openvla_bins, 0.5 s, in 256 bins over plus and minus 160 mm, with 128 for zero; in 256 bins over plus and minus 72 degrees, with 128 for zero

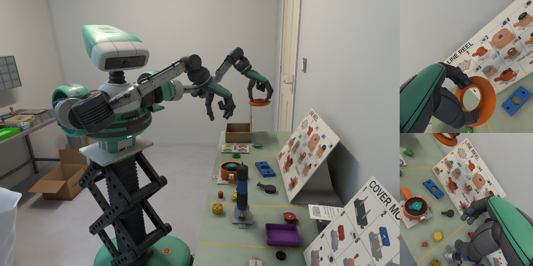R 70 -61 994, 4 94 34, 93 -16 32, 38, tips 15 20 124, 24 73 126, 6 74 125, -10 40 66, -21 39 60. L 271 -156 1254, 7 94 34, -98 1 18, 49, tips 15 -14 124, 24 -79 126, 6 -79 125, -10 -43 56, -22 -41 51. Base. Camera 621, -5 -94 -33

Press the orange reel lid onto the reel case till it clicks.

128 128 128 128 128 128 102 128 128 128 128 128 128 128 128 128 128 128 128 128 128 128 75 193 102 129 138 132 92 128 128 128 128 128 128 128 128 128 128 128 128 128 128 128 128 128 128
